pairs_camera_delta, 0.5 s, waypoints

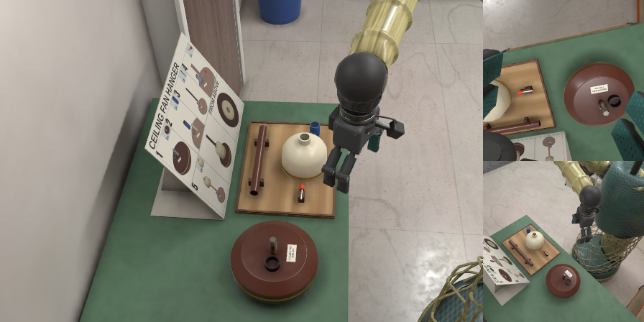R 218 11 1128, 8 65 76, -58 65 -50, 112. Camera 1181, -8 -65 -76

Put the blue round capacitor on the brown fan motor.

position x=-7 y=-44 z=+104 rotation rx=+1.1 ry=+10.3 rz=+12.0 grip=-17
